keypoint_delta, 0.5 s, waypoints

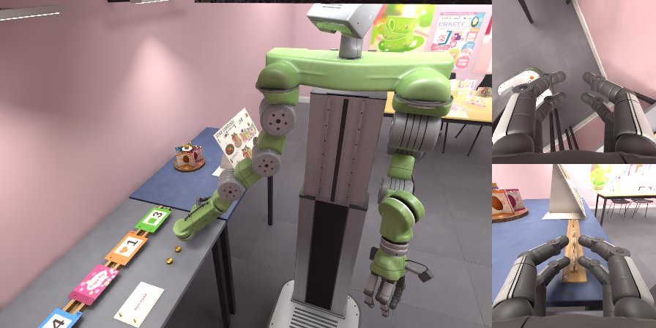R -208 910 1126, 35 17 92, 93 0 -36, 13, tips 18 -14 147, 18 14 146, -18 14 147, -18 -14 146. L 313 705 445, -11 94 -31, -75 -28 -60, 24, tips 19 20 147, 18 -20 146, -18 -20 146, -18 20 146. Base. Camera 952, -2 53 85, 100 4 0

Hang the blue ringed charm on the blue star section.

R499500500514500496491500504t500510500i500492500m500491500r500509500 L500500500497498498503501503t500501499i500500500m500500500r500500499 B500500500
